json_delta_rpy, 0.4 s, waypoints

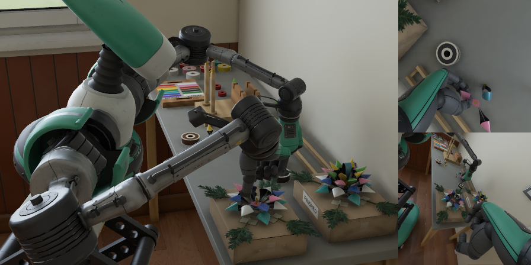R 415 -229 254, -8 8 -99, 25 97 6, 13, tips 17 27 106, 17 66 108, 6 44 74, -10 40 66, -22 39 59. L 475 386 33, -22 68 -70, -22 67 71, 9, tips 14 -35 125, 23 -58 126, 6 -59 125, -10 -41 64, -22 -39 57. Base. Camera 421 -1122 774, -10 90 -42, 99 11 0

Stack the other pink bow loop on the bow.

{"right": {"position": {"x": -0.1, "y": 0.1, "z": 0.0}, "thumb": {"thumb_x": 0.0, "thumb_y": 0.5, "thumb_z": 0.1}, "index": {"index_x": -0.1, "index_y": -0.1, "index_z": -0.1}, "middle": {"middle_x": -0.1, "middle_y": 0.1, "middle_z": 0.2}, "ring": {"ring_x": 0.0, "ring_y": -0.1, "ring_z": 0.0}, "little": {"little_x": 0.2, "little_y": 0.0, "little_z": 0.0}}, "left": {"position": {"x": -4.1, "y": -39.0, "z": 89.4}, "rotation": {"roll": -0.1, "pitch": -0.2, "yaw": 23.8}, "grip": 0.00, "thumb": {"thumb_x": 1.2, "thumb_y": -2.9, "thumb_z": -0.5}, "index": {"index_x": -0.4, "index_y": 2.0, "index_z": -0.6}, "middle": {"middle_x": -0.1, "middle_y": 0.9, "middle_z": -0.4}, "ring": {"ring_x": -0.1, "ring_y": -0.1, "ring_z": -0.1}, "little": {"little_x": 0.2, "little_y": 0.0, "little_z": -0.2}}}
